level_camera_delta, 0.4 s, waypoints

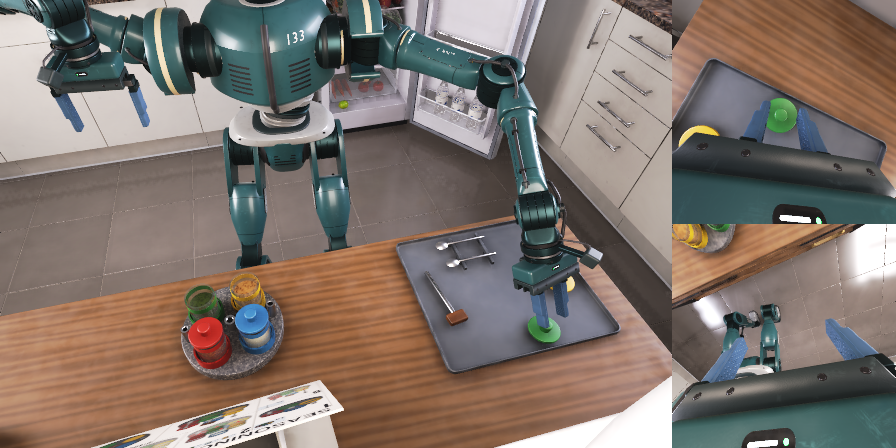R -424 456 686, 0 100 0, -99 0 -10, 110. L 391 722 427, 26 83 -49, -89 0 -46, 38. Base. Camera 785, -1 73 68, 100 2 0

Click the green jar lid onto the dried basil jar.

R500500500 L500531500499500500500 B500500500
